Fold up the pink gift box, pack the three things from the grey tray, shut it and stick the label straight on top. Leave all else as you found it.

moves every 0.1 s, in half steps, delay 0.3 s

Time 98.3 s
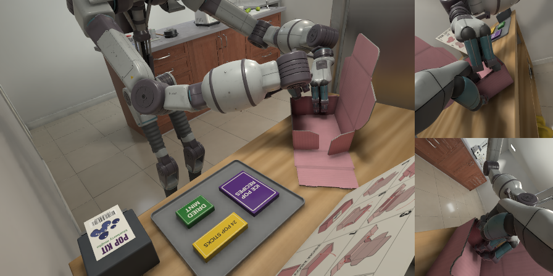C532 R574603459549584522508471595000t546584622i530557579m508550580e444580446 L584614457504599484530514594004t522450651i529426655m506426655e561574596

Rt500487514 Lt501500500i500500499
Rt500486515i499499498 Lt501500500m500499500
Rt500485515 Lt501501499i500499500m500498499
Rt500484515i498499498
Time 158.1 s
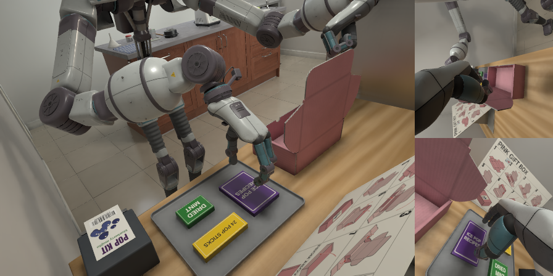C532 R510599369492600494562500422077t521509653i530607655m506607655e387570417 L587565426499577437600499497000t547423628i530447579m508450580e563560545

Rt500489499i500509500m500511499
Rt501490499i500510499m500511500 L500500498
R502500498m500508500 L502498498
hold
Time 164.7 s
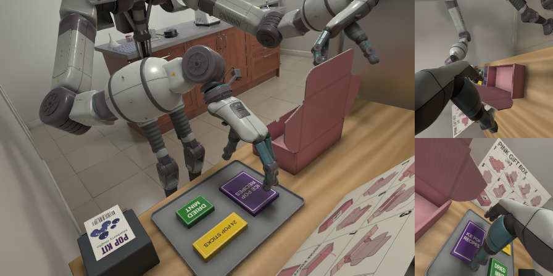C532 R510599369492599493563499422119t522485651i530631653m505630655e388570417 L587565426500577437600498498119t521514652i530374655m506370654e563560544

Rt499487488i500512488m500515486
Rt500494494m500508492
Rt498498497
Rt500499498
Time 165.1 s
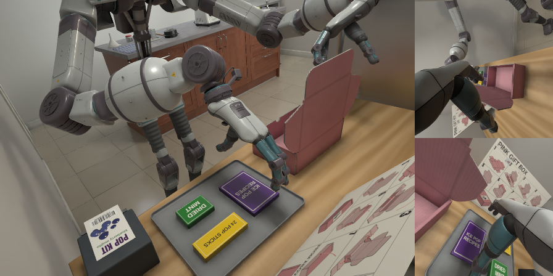C532 R510599369492599493563499422119t523459635i530657634m505656637e388570417 L587565426500577437600498498119t521514652i530374655m506370654e563560544

hold
Ri500499501
R500504500t500504503i500496504m501496504
R500510500t500506504i500495505m501495505
R500514500i500495505m500495505
R500514502t500504505i500494505m500495505
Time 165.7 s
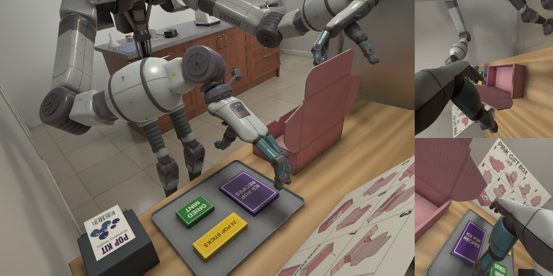C532 R510599369492599493563499422119t521456630i530660630m505660632e388570417 L587565426500577437600498498119t521514652i530374655m506370654e563560544

R500514502t500503505i500494505m500495505
R500516502t500503505i500495505m500495505
R500516500t500504504i500495504m500494504
R500516500t500504502i500496503m500495503
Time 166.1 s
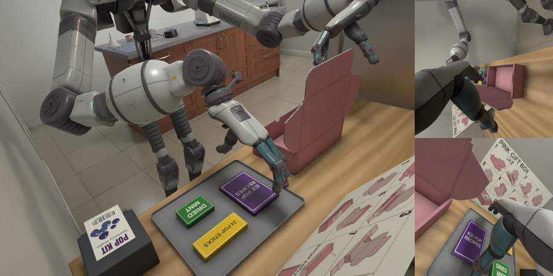C532 R510601369492599493563499422119t522461634i530654636m506655637e387571418 L587565426500577437600498498119t521514652i530374655m506370654e563560544

R500516500t500503502i500495504m500495504
R500518500500502500500t500503501i500496503m500496503e498500500
R500522500t500505504i500495504m500495504
R500528500t500505504i500499501m500499500
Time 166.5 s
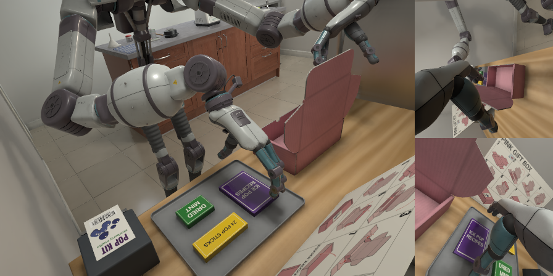C532 R510604369492599493563500422119t522466640i530648642m506648643e387572419 L587565426500577437600498498119t521514652i530374655m506370654e563560544

R500536502t500501501i500496502m500498501
R500538502t500494496i500498501m500499501
R500540500t500497497
R500540500t500503501
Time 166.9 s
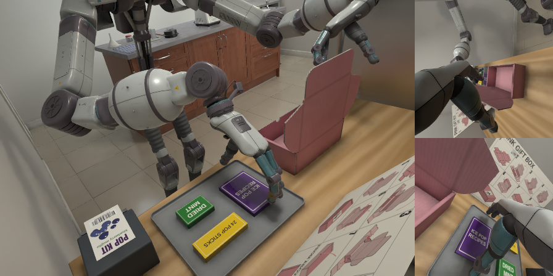C532 R510609369492599493562500421119t522471644i530643646m506643647e387573419 L587565426500577437600498498119t521514652i530374655m506370654e563560544

R500530500t500505502
Rt500505503
Rt500506502i500495502m500497501
Rt500512504i500491503m500494501
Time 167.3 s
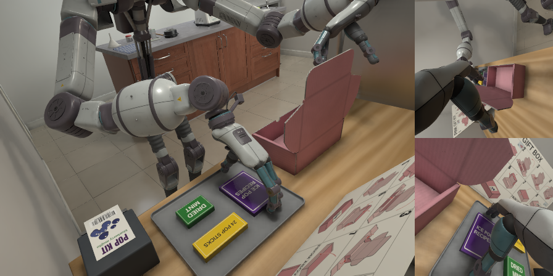C532 R510617369492599494562500422119t522469642i530641647m506642648e386576421 L587565426500577437600498498119t521514652i530374655m506370654e563560544

Rt500499500i500501500m500499500
Rt503497499m500501499 L500500500
Rt502494498i501506497m500504499
R500494500t500497499i501504498
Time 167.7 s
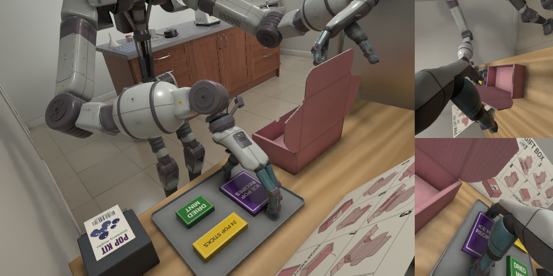C532 R510618369492599493562499422119t521479646i529637648m506639648e386577422 L587565426500577437600498498119t521514652i530373655m506370654e563560544

R500486498t500497499m500502500
Rt498500500i500500501
Rm500500501
Ri499498501
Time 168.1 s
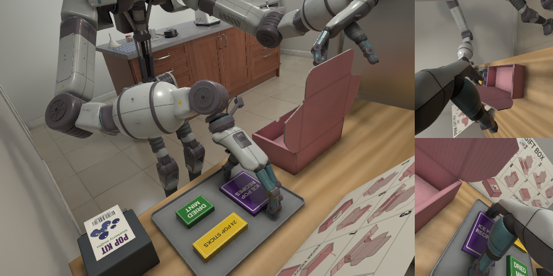C532 R510618370492599493562499422119t523474645i530642646m506642647e386577422 L586565426500577437600498498119t521514652i530373655m506370654e563560544

Rt500502501i500495502m500497502
Rt500505503i500492504m500493503
Rt500508505i500490506m500491505
Rt500510506i500490506m500489505
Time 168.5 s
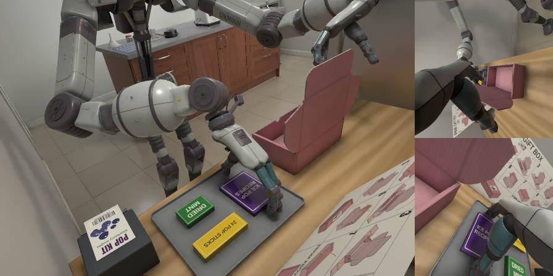C532 R510616369492599493562500421119t521474645i530642647m506643648e386576421 L587565426500577437600498498119t521514652i530373655m506370654e563560545

Rt500508505i500489504m500489504
Rt500509504i500488503m500488502
Rt500501501i500501500m500490501
Rm500495500
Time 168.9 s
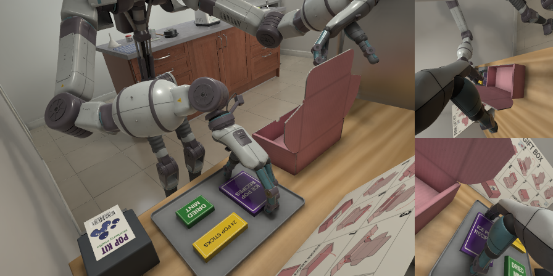C532 R510616369492599493562500421119t521482650i530631653m506632653e386576421 L587565426500577437600498498119t521514652i530373654m506370654e563560544

Rt500509503i500501500m500501500
Rt500515505i500493502m500498501
Rt500521506i500488503m500495501
Rm500493501
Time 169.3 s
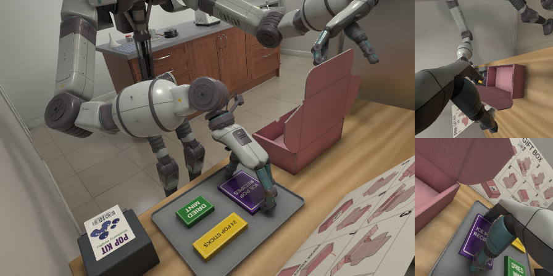C532 R510616369492599493562499422119t521481650i530627654m506624654e386576421 L587565426500577437600498498119t521514652i530373654m506370654e563560544

hold
hold
hold
hold
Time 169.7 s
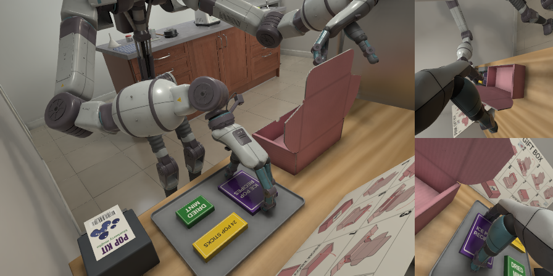C532 R510616369492599493562500421119t521484651i530626655m506625655e386576421 L587565426500577437600498498119t521514652i530373654m506370654e563560544

R500476500500498500500
R500450502500496500500
R500434506500488500500
R499444516500480500500
R495458524500470500500e473476481
R495466526500464500500e467476481
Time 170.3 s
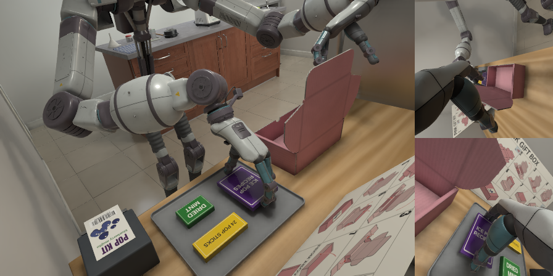C532 R510608370492599493565500424119t521485651i530626655m506626655e386574419 L587565426500577437600498498119t521514652i530373654m506370654e563560544

R493470526502462500500e469476485
R495474526502462500500e472478489
R495474528502460500500
R493480528502460500500
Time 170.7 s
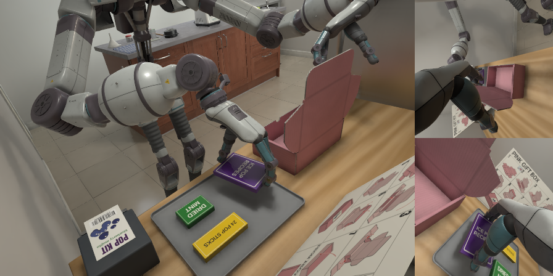C532 R509602374493599491578500438119t521485651i530626655m506626655e382570417 L587565426500577437600498498119t521514652i530373654m506370654e564561544

R495478528502460500500
R495478528502462500500
R499478528502462500500
R503480528502460500500
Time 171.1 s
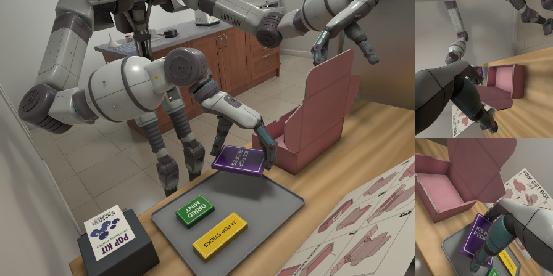C532 R508596380496599489594500465119t521485651i530626655m506626655e375565414 L587565426500577437600498498119t521514652i530373654m506370654e563560544

R511480530502460500500
R519484531502460500500
R533492533502462500500
R547496534502462500500
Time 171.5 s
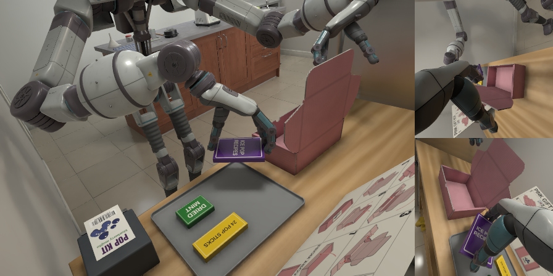C532 R508593386499599489599500489119t521485651i530626655m506626655e374563413 L587565426500577437600498498119t521514652i530373654m506370654e563560544

R557498536500460500500
R561498536500460500500
R561496536500462500500
R563498540502462502500
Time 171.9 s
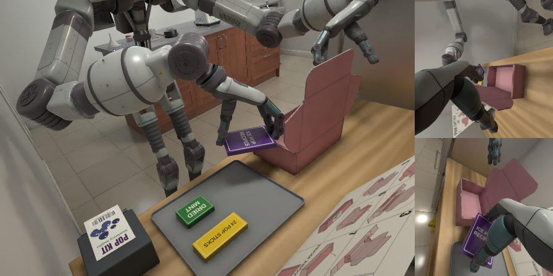C532 R515591393502599490599500516119t521485651i530626655m506626655e380561412 L586565426500577437600498498119t521514652i530373654m506370654e563560544

R572500541500462500500
R582502545500466500500t500517504i499488503m500493500
R592506549500472500500e599490512
R596512549500478500500e599490516
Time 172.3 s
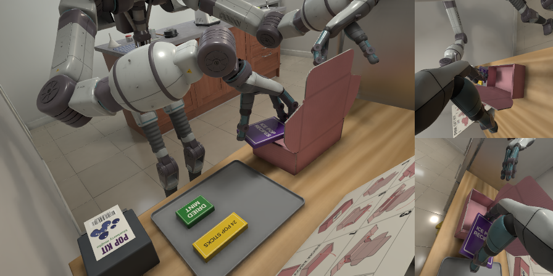C532 R528591400504599491590500543119t521485651i530626655m506626655e394561411 L586565426500577437600498498119t521514652i530373654m506370654e563560544

R584536541500484500500
R563564532500490500500
R537592519
R518598509
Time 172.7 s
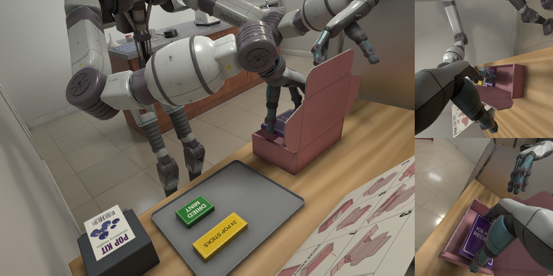C532 R547593410506599492581500559119t521484651i530625655m506625655e414559414 L587565426500577437600498498119t521514652i530373654m506370654e563560544

R504576502
R500540500
R500518498
R500516500
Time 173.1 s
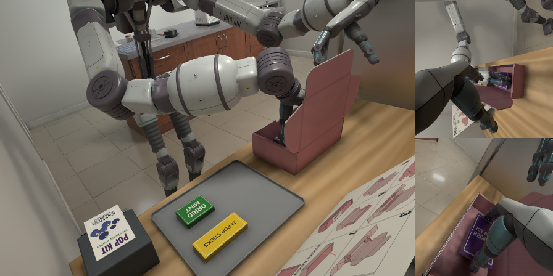C532 R554610414506600492579500562119t521484651i530625655m506625655e424564420 L587565426500577437600498498119t521514652i530373654m506370654e564560544

R498518500
R498516500
hold
R500506500
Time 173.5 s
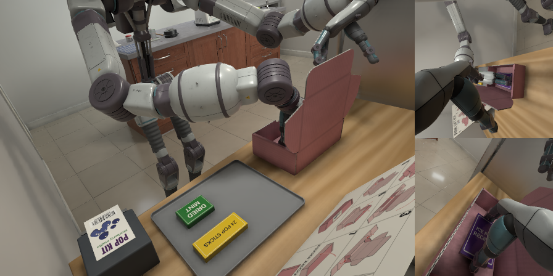C532 R554615414506599492579500562119t521484651i530625655m506625654e424567422 L587565426500577437600498498119t521514652i530373654m506370654e564560544

hold
hold
hold
hold
R500502500
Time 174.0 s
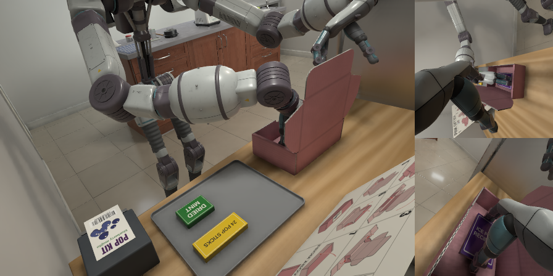C532 R554616414507599492579499562119t521483651i529625655m506624654e423567422 L586565426500577437600498498119t521514652i530373654m506370654e563560544

Rt500517504i500491502
Rt500505502i500497501m500498500
Rt500499500i500501500m500501500
hold
Rt500500499m500501500
Rt500499499i500501499m500501500
Rt500497498i500505498m500504500
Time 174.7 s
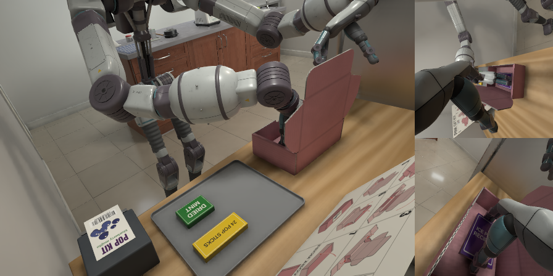C532 R554616414507599492579499562119t521482650i530626655m506625654e423567422 L587565426500577437600498498119t521514652i530373654m506370654e564560544

Rt500492496i500508496m500510498
R498502498t500495497i501513494m500511497
Rt500500499i501514493m500508497
Rt500504501i501515491m500503498
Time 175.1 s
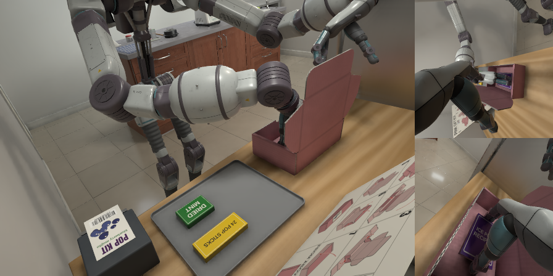C532 R554616414507599492579499562119t521480649i529626655m506627654e423567422 L587565426500577437600498498119t521514652i530373654m506370654e563560544

Rt500504502i500510495
R500492500i500502499
R498454502i500495502
R496410500t501501501i500493503m500499501e495464474
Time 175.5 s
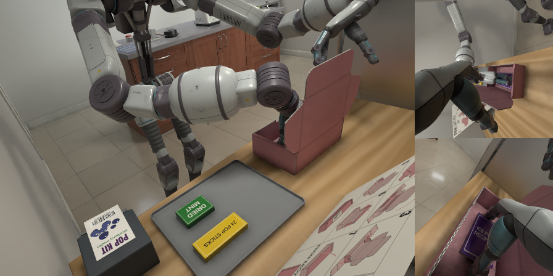C532 R554616413507599492579500561119t521477647i530638650m506637651e423567422 L587565426500577437600498498119t521514652i530373654m506370654e564560544

R486384499500502500500
R470394493500506500500t500501501i500496502m500498501
R439430476502516500500t500502500i500498500m500499500
R416460457502528500500t500506502i500496502m500497501
